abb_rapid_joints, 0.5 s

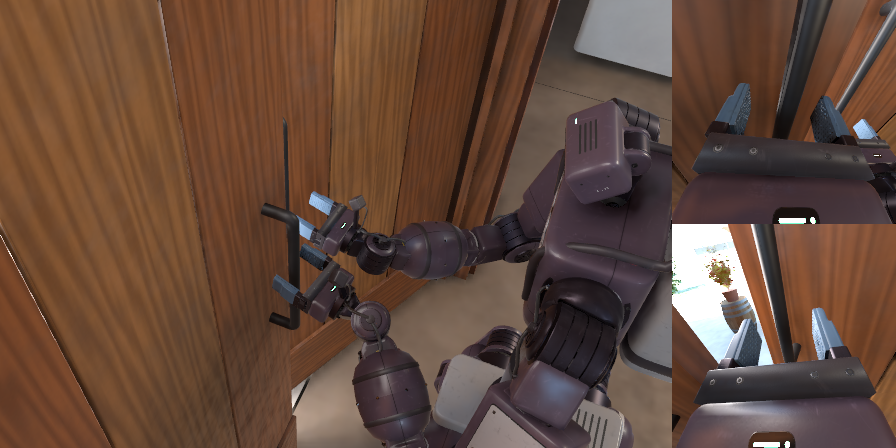R joints 16 2 -34 95 -81 -46 -102, 612 -35 1012, 98 -12 18, -13 -99 2, 64. L joints 11 35 -29 128 -40 -40 -113, 545 173 1110, 97 -18 17, -19 -98 1, 76. Torso joints 294. Camera 202 882 2219, 22 -59 -78, -92 -39 3
T_ROB_R: MoveAbsJ [16.4,1.6,-33.9,95.2,-80.8,-46.3,-102.0], vmax, fine, tool0;
T_ROB_R: g_MoveTo 64.0;
T_ROB_L: MoveAbsJ [11.3,35.4,-29.4,128.1,-39.9,-39.5,-112.7], vmax, fine, tool0;
T_ROB_L: g_MoveTo 75.6;
Set_torso [293.8];

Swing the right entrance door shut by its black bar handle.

T_ROB_R: MoveAbsJ [22.9,0.8,-30.9,88.0,-79.3,-44.7,-99.7], vmax, fine, tool0;
T_ROB_L: MoveAbsJ [-2.3,36.2,-27.7,134.4,-49.3,-34.6,-108.3], vmax, fine, tool0;
T_ROB_L: g_MoveTo 94.0;
